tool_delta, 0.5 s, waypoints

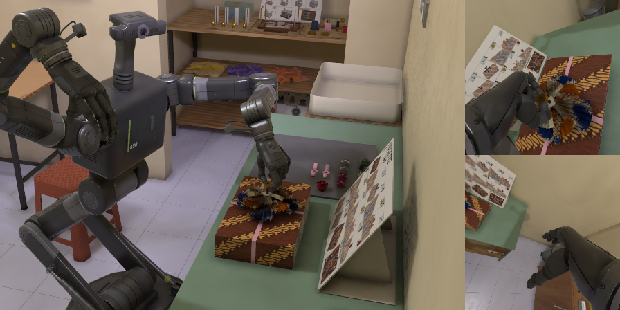R -290 495 1117, 0 100 0, 87 0 -49, 96, tips 15 -12 123, 21 106 124, 4 106 125, -13 107 122, -28 104 102. L 115 833 1449, 0 100 0, -51 0 86, 8, tips 19 -31 106, 18 -62 108, 7 -44 65, -10 -42 58, -21 -41 53. Base. Camera 977, 1 45 89, 100 -1 0

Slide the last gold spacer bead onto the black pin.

R500500500500500500500 L500500527500500500498t499500500i500503499m500501504r500501503l500500501 B500500500
